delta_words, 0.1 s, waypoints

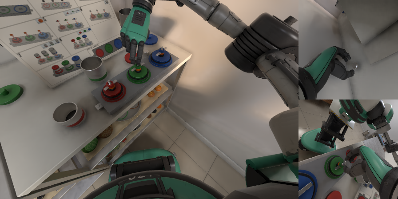R -35 248 319, -17 98 0, -20 -4 -98, 19, tips 15 31 124, 24 65 125, 6 65 125, -10 42 56, -22 42 51. L -557 304 429, -16 98 14, -61 1 -79, 38, tips 15 -20 124, 23 -73 125, 6 -73 125, -10 -40 66, -22 -39 60. Base. Camera 353, 3 87 50, 100 -4 0

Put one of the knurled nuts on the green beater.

R down 8 tipaway 0 close 14t502514495i499492498m500495498r500500500l501499501 L right 0 close 1t500500500i500500500m500499500r501500500l501500500 B499500500
